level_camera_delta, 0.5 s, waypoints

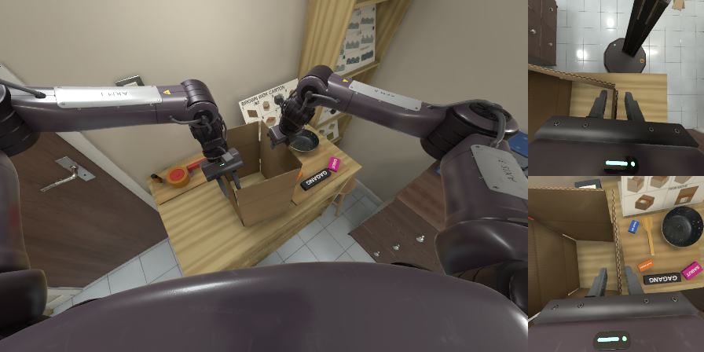R 52 485 469, -20 93 32, 85 1 52, 32. L -101 490 274, 21 91 -36, -86 -1 -52, 32. Base. Head -6 56. Camera 1627, 0 83 55, 100 0 0

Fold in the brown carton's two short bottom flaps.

R500432492501492497500 L496426516503488501500 B500500500 E499500
